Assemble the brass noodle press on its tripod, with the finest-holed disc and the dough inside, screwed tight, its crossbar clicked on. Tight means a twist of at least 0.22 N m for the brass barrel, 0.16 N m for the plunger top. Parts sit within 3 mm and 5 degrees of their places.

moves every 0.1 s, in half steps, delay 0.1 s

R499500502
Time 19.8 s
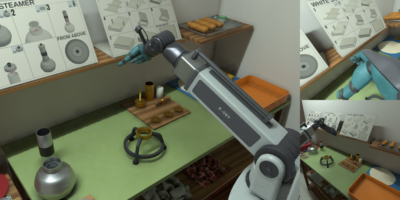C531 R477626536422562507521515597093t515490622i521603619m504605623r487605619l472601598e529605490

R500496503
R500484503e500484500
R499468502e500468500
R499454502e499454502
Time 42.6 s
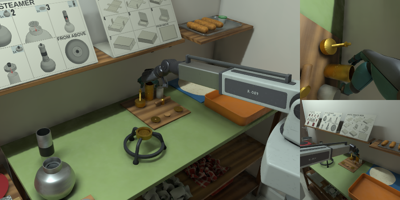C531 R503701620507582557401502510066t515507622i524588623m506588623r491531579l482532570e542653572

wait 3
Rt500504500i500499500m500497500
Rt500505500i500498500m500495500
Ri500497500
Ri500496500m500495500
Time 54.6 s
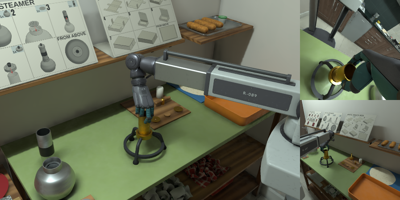C531 R498680514490599509543512410046t515516622i524577623m506576623r491531577l482532569e510626521

R499502502501546498500t502528492i499484497m500484495r500499496l502500496
R499502502501592498500r500499496l502500496
R499502502502616501500r500499496l501500496
R497502503500620503500t503528492i498485498m499484496r500499496l501499496
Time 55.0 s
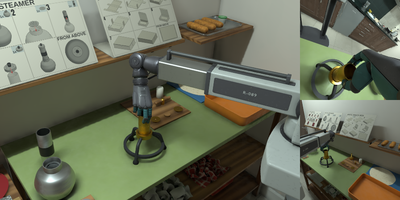C531 R498680514495599512513513402044t514517622i524576623m507575623r491530573l483531564e515626523

R496502505500620503500t504528492r500499496l501500496
R498502506502618501500r500499496l501500496
R499502504502620501500r500499496
R499502504502618501500r500500496l500500498
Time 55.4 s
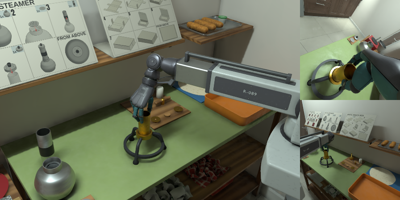C531 R498680514507599512426513434044t515517622i524576623m506575623r492529568l483531559e535626515

R500502506502618501500
R500502506502620501500
R502502504503620500500r500500497
R502502504503620500500
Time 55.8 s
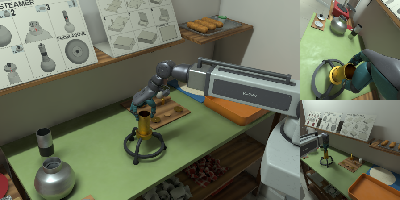C531 R498680514514599502402513514044t515517622i524576623m506575623r492529566l483531557e541626501

R502502504503620500500
R503504505503620500500
R502504504501618498500
R503502503501618498500
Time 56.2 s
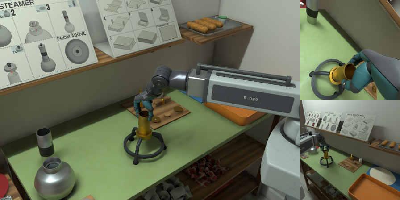C531 R498680515510599492447512584044t515517622i524576623m506575623r492528565l483531556e533627489

R503504503501620496500
R503504503501620496500
R503504503500620497500
R503504500500620497500
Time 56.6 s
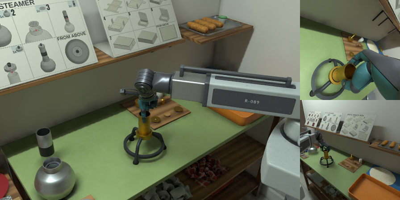C531 R498680515501599487529512595044t516517622i524576623m506575623r492528565l483531556e515627488

R503504500498618499500
R502504501498610499500
R502502501498572499500
hold
